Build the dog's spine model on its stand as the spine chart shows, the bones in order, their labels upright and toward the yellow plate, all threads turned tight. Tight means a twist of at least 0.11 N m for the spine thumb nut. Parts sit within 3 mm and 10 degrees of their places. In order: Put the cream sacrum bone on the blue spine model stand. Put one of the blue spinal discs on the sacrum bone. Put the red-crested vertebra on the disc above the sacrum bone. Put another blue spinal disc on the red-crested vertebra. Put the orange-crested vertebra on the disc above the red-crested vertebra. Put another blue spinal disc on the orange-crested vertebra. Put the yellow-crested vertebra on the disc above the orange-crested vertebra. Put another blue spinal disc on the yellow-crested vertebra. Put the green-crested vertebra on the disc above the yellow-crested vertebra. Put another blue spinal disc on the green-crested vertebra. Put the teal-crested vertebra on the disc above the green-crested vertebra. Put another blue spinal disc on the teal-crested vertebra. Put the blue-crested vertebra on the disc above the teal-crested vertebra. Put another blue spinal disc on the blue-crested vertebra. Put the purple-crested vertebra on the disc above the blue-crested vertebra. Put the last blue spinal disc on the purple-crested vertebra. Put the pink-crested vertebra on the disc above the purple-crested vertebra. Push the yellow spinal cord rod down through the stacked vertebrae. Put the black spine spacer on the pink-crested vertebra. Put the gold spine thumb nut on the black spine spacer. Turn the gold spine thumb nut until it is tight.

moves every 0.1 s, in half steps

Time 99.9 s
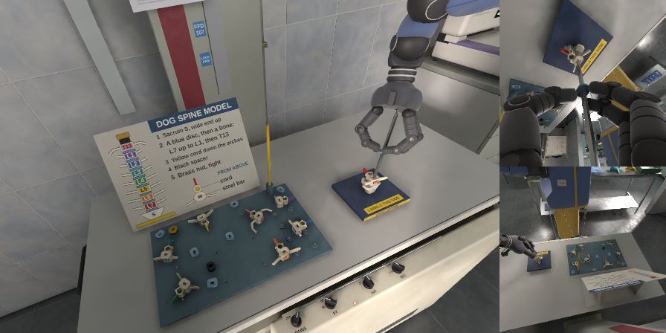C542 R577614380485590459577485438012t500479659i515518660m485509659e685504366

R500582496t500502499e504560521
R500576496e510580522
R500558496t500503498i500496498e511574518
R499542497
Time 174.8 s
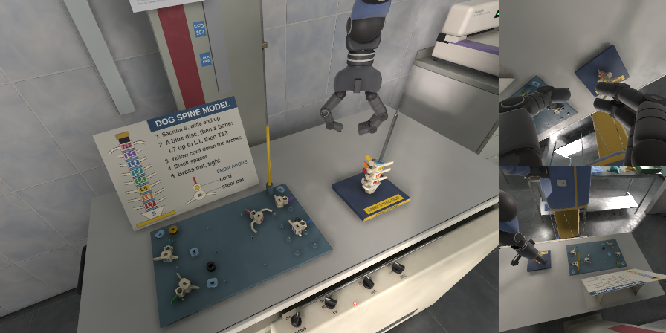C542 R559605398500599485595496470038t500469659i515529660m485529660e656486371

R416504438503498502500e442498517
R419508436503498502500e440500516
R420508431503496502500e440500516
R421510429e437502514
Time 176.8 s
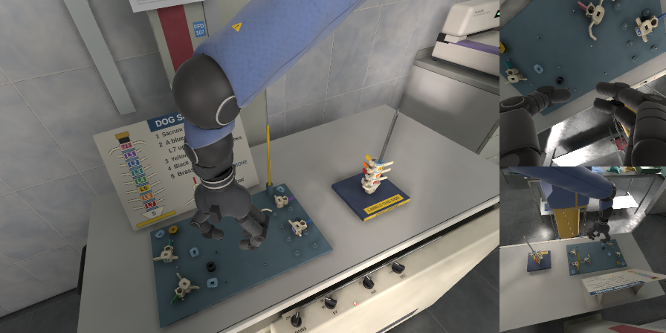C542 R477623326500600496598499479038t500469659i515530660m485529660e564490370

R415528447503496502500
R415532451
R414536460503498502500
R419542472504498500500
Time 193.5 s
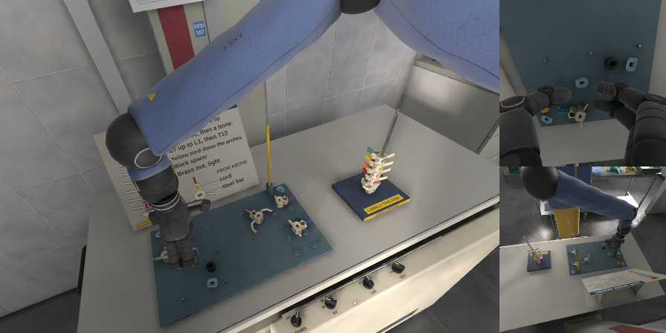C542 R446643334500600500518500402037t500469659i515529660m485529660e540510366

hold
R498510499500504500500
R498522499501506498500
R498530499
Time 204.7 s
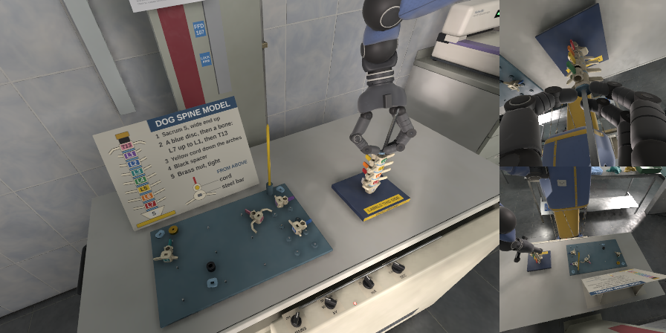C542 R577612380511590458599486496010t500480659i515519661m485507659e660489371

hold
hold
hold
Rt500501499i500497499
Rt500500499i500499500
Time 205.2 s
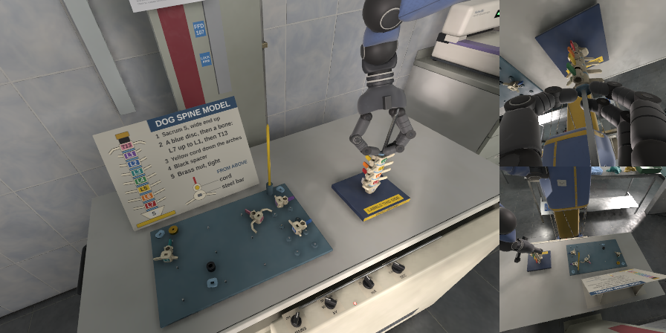C542 R577613380511590458599486496010t500480659i515519661m485507659e660490372

Rt500498500i500502500m500502500
Rt500497500i500503500m500503500
Rt500496500i500504500m500505500
Rt500493500i500508500m500512500
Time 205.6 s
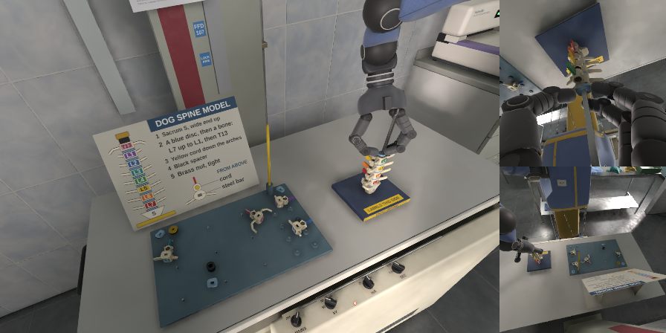C542 R577613379511590458599486496016t500477659i515522661m485510659e660490372

Rt500490502i500511500m500519501
Rt500493501i500506500m500517501
Rt500497500
Ri500499499
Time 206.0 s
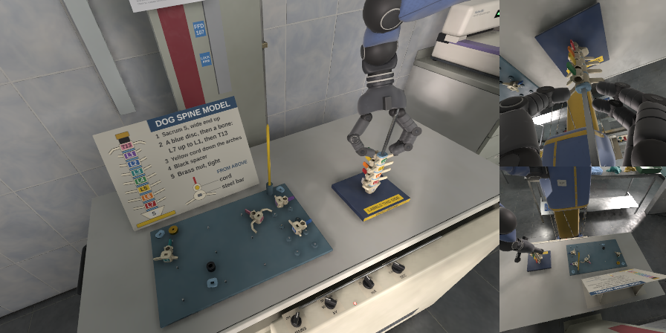C542 R577613379511590458599486496037t500469660i515530661m485527660e660490372

hold
hold
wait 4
R500490496
R500480496
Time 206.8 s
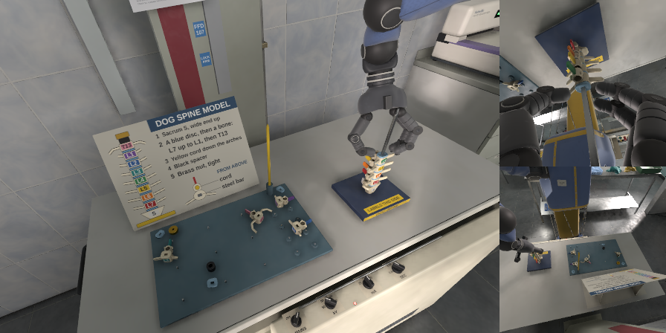C542 R577612379511590458599486496038t500469659i515530660m485530660e660489372

R500468504504500500500e504482489
R500460516512500502500e513476482
R501460531522500506500e530478476
R505466544532500509500
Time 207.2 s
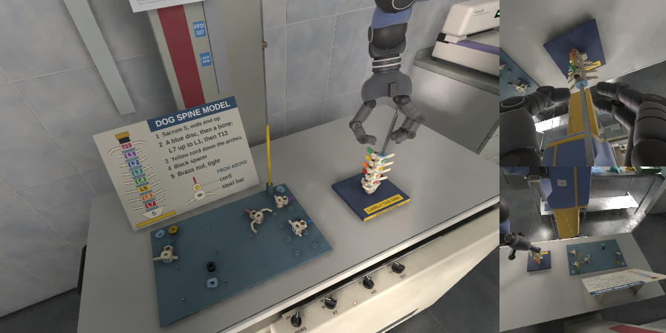C542 R578605385508595468599490495038t500469659i515529660m485530660e664485367

R497476549530500508500
R484486544
R459494536504502500500
R430494534503506499500
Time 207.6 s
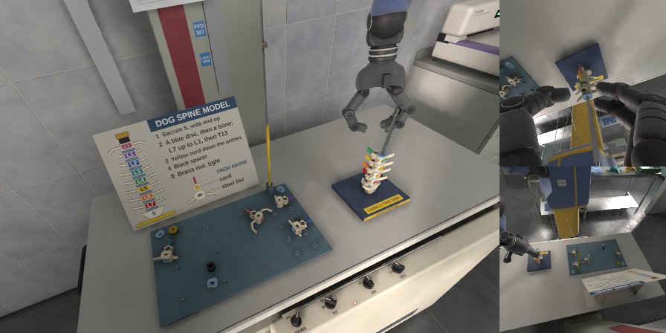C542 R572603395505597478599493493038t500469659i515530660m485530660e664483367

R409494526504510498500e415490528
R400496514505514496500e406492527
R396496505505518496500e412500526
R395498498504524498500e414508525
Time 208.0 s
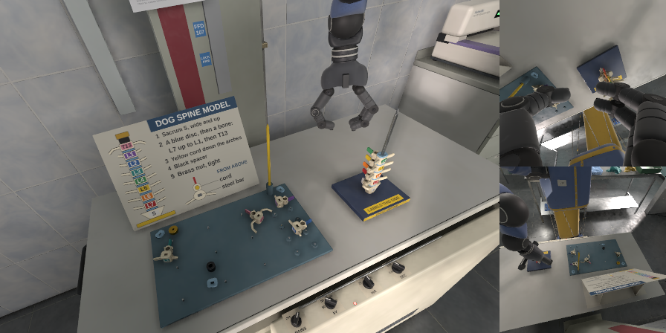C542 R551602398506598479598490481038t500469659i515529660m485530660e644481372

R394498492505528496500
R395498486505532496500
R393498478507538495500
R395500470507542495500
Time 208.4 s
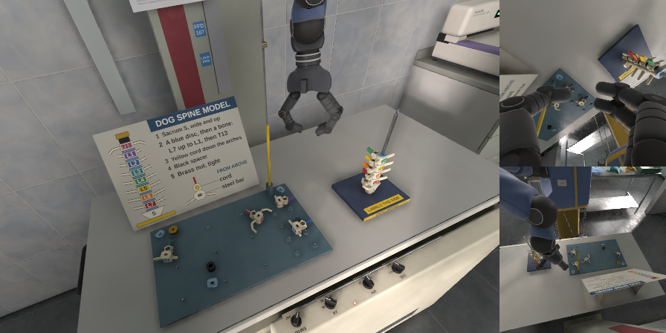C542 R531602396506598481591487460038t500469659i515529660m485530660e626483376

R399502463507544495500e426518513
R402502458507548495500e425516510
R409502457507548495500e431518509
R423504458506544494500
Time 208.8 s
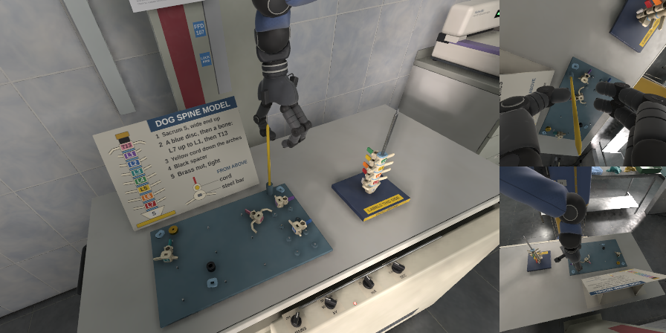C542 R510603388505599484571486431038t500469659i515529660m485530660e610485378

R440506464505536496500
R452502471504528498500
R457504471504528498500
R447504463505536499500
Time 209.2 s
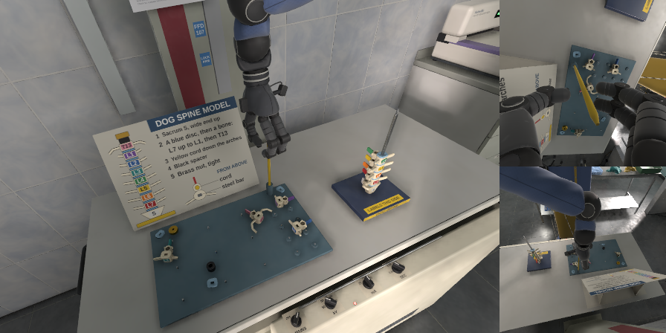C542 R497605381504599487549486414038t500469659i515529660m485530660e600489379

R434510451506546497500e446520502
R422512439507556495500e427506491
R416516434507562495500e418498483
R417518432507564495500e420512487
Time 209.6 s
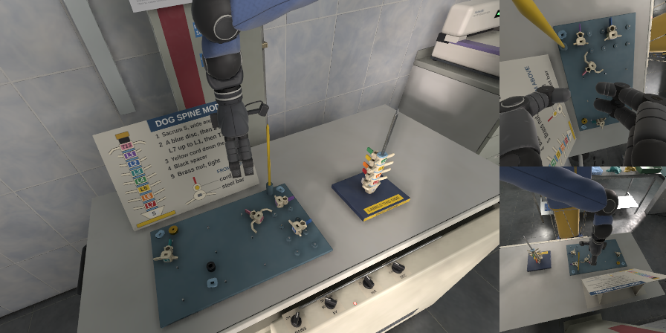C542 R480609369503599490509490401038t500469659i515529660m485530660e586490377

R420522431507564495500e423532493
R422526430506564497500e422544495
R424530431508564498500e423544493
R422534430507564499500e417528480
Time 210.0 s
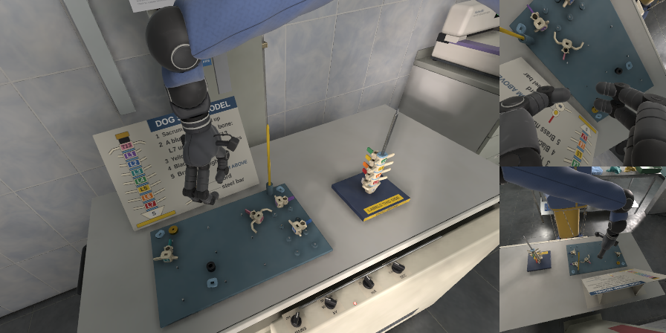C542 R466614356503600493467495406038t500469659i515529660m485530660e568497375

R423536433507562499500e414514469
R423540433505560499500e413528471
R424546436504558500500e416550478
R425552441506556501500e419558477
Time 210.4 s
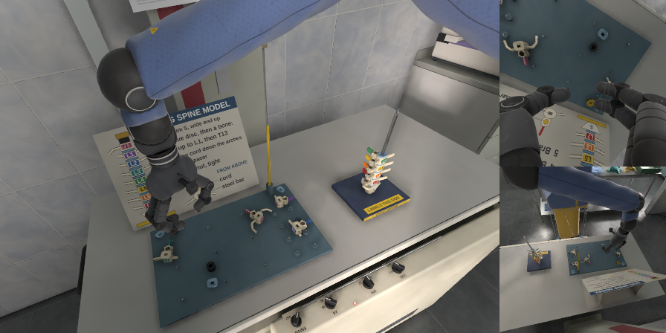C542 R447624341502600497426499433038t500469659i515529660m485530660e549502369

R427556447506550501500
R429558450505546503500
R437560457503538502500
R454554472503526502500
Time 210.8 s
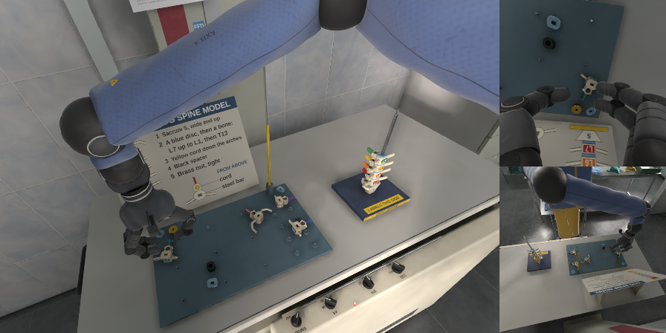C542 R433637332501600499409501459038t500469659i515529660m485530660e533515363

R470544483503516502500
R484530491
R496518495501502503500
hold
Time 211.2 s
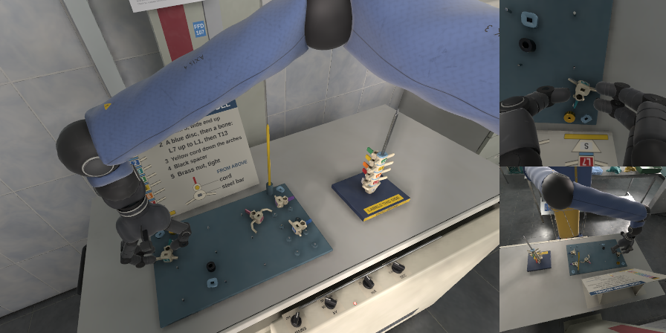C542 R430643331500600500407500464038t500469659i515529660m485530660e528521361

R501498498
R499496497500500500500
R499498497
hold
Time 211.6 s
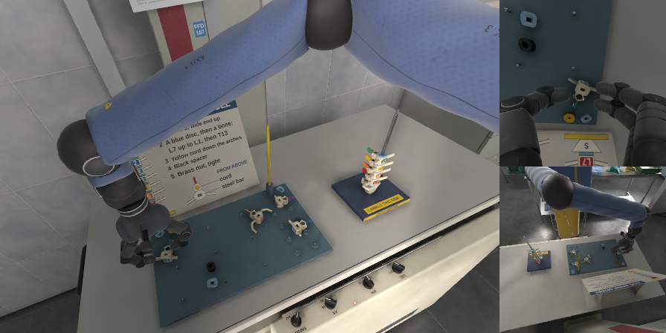C542 R430643331500600500407500464038t500469659i515529660m485530660e528522361

R501498498
hold
R503498499e500498500
Re499494497
R503498499
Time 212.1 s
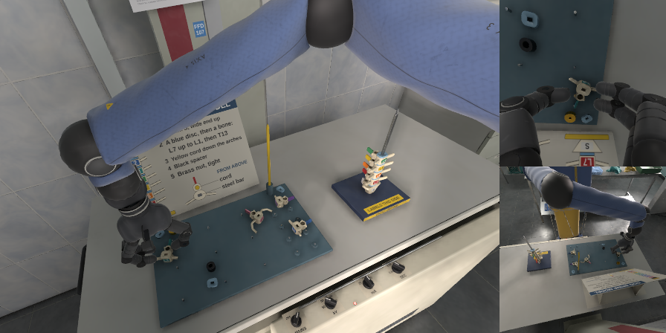C542 R430643331500600500407500464038t500469659i515529660m485530660e528520361

R501498498
hold
R501500498
R501514498500494500500
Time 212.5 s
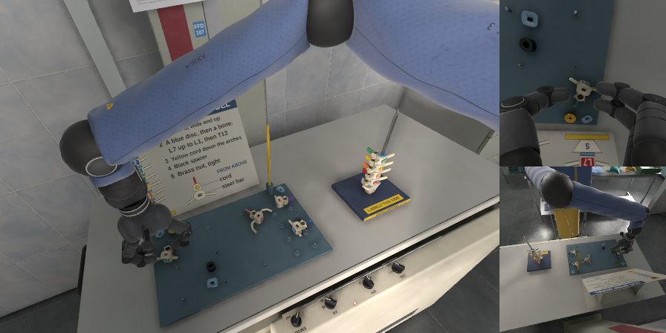C542 R430644331500600500407500464038t500469659i515529660m485530660e528520361

R501526498500490500500
R501532498500492500500
R501528498
R499522497
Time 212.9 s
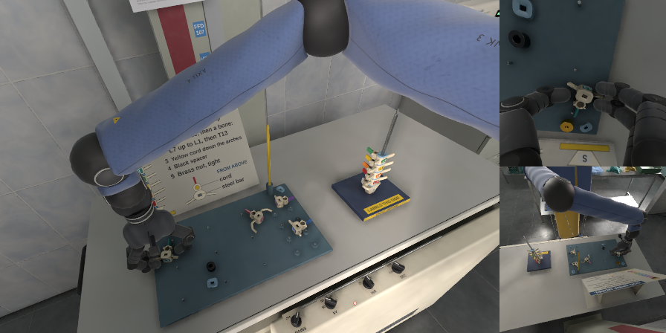C542 R430650331500600500409500459038t500469659i515529660m485530660e528524361

R499512497
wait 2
R501498498
hold
Rt500505500i500496500m500496500
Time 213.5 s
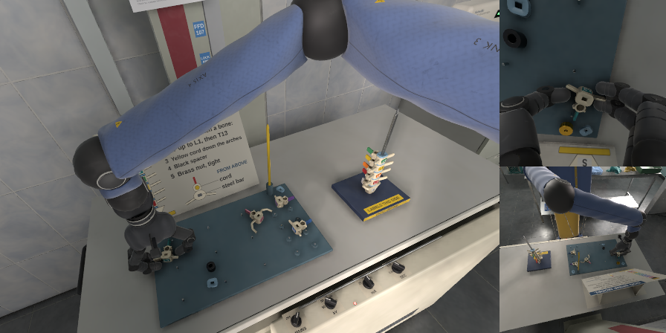C542 R430652331500600500409500459038t500469659i515529660m485530660e527526361

R499498497500498500500t500513500i500488500m500488500
R499498497500496500500i500488500m500488500
Rt500500499i500500499m500500499
R499496497502498501500t500499498i500502499m500500498
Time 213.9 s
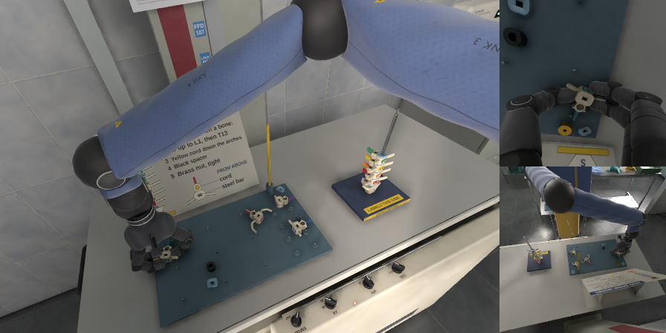C542 R430652331500600500409500458020t500478659i515520660m485522661e527525361

Rt500501497i500501499m500498498
Rt500503498
Rt500501500m500498500
R501498498t500501500i500499500
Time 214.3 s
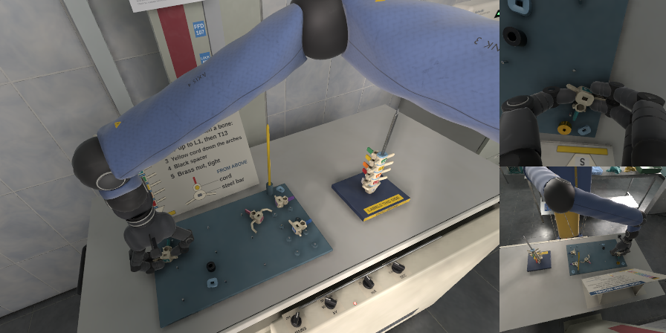C542 R430652331500600500410500457021t500478657i515521659m485522659e527525361

R501494498m500498500
R501490498t500502500i500499500
R501482498
R501474498i500499500m500497499
